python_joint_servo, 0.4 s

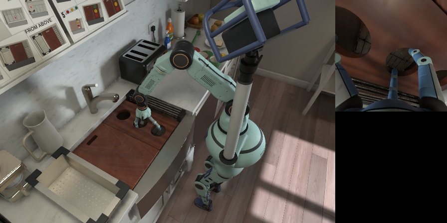R joints -19 41 103 -2 33 20, 471 165 232, 0 0 -100, 100 1 0, 126, tips 0 -109 127, 37 35 154, -40 36 154. Torso joints 320. Base. Camera -115 861 1299, 35 -59 -73, -86 -50 -1
arm.servo_j([-0.328, 0.711, 1.793, -0.032, 0.575, 0.348])
arm.gripper.move(0.126)
arm.move_thumb(0.000, -0.109, 0.127)
arm.move_index(0.037, 0.035, 0.154)
arm.move_middle(-0.040, 0.036, 0.154)
torso.move(0.320)
base.move(0.000, 0.000, 0.000)

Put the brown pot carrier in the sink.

arm.servo_j([-0.327, 0.725, 1.774, -0.038, 0.587, 0.352])
arm.gripper.move(0.127)
arm.move_thumb(0.000, -0.112, 0.126)
arm.move_index(0.043, 0.027, 0.154)
arm.move_middle(-0.045, 0.028, 0.154)
